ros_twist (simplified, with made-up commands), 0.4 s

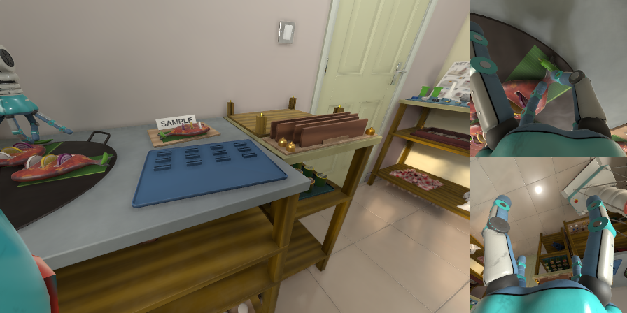R 301 -379 313, 0 0 -100, 0 100 0, 126, tips 0 -73 123, 72 0 123, 0 72 123, -72 0 123. L 129 846 32, 0 -2 -100, 47 88 -2, 13, tips 0 13 123, 96 0 108, 0 -13 123, -93 0 111. Base. Head 40 27. Camera 147 59 222, 68 57 -45, 64 -77 0

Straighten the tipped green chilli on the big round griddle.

right_twist: {linear: {x: 0.000, y: 0.000, z: 0.000}, angular: {x: 0.00, y: 0.00, z: 0.00}}
right_gripper: {position: 0.126}
right_thumb: {thumb_x: 0.000, thumb_y: 0.000, thumb_z: 0.000}
right_index: {index_x: 0.000, index_y: 0.000, index_z: 0.000}
right_middle: {middle_x: 0.000, middle_y: 0.000, middle_z: 0.000}
right_ring: {ring_x: 0.000, ring_y: 0.000, ring_z: 0.000}
left_twist: {linear: {x: -0.004, y: -0.007, z: 0.000}, angular: {x: -0.09, y: 0.06, z: 0.02}}
left_gripper: {position: 0.013}
left_thumb: {thumb_x: 0.000, thumb_y: 0.000, thumb_z: 0.000}
left_index: {index_x: 0.000, index_y: 0.000, index_z: 0.000}
left_middle: {middle_x: 0.000, middle_y: 0.000, middle_z: 0.000}
left_ring: {ring_x: 0.000, ring_y: 0.000, ring_z: 0.000}
cmd_vel: {linear: {x: 0.000, y: 0.000}, angular: {z: 0.000}}
head: {pan: 0.00, tilt: 0.00}
